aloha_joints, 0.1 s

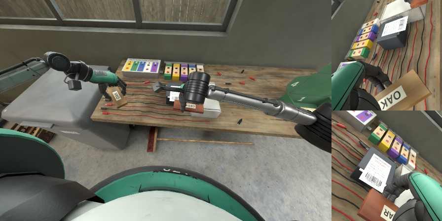R joints 65 34 -78 126 32 -97 83, 397 -20 143, 0 0 -100, 100 0 0, 45, tips 15 15 124, 24 75 125, 6 74 125, -10 42 56, -22 41 51. L joints 1 82 -5 119 94 -54 -25, 408 288 146, 0 0 -100, -65 76 0, 44, tips 14 -16 124, 24 -75 125, 6 -75 125, -10 -42 56, -22 -42 51. Torso joints 333. Base. Head 8 53. Camera 91 12 528, 56 8 -82, 14 -99 0
[0.017, 1.426, -0.095, 2.072, 1.640, -0.934, -0.443, 0.46, 0.014, -0.016, 0.124, 0.024, -0.075, 0.125, 0.006, -0.075, 0.125, -0.010, -0.042, 0.056, -0.022, -0.042, 0.051, 1.143, 0.590, -1.365, 2.202, 0.566, -1.691, 1.446, 0.46, 0.015, 0.015, 0.124, 0.024, 0.075, 0.125, 0.006, 0.074, 0.125, -0.010, 0.042, 0.056, -0.022, 0.041, 0.051, 0.333, 0.000, 0.000, 0.000, 0.138, 0.925]

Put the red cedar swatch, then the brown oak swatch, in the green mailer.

[0.022, 1.426, -0.098, 2.078, 1.634, -0.936, -0.435, 0.31, 0.016, -0.040, 0.119, 0.023, -0.066, 0.124, 0.006, -0.061, 0.121, -0.010, -0.042, 0.056, -0.021, -0.041, 0.052, 1.141, 0.597, -1.363, 2.207, 0.566, -1.689, 1.446, 0.31, 0.016, 0.039, 0.120, 0.023, 0.067, 0.123, 0.006, 0.059, 0.121, -0.010, 0.042, 0.057, -0.021, 0.041, 0.052, 0.333, 0.004, -0.039, 0.000, 0.138, 0.925]
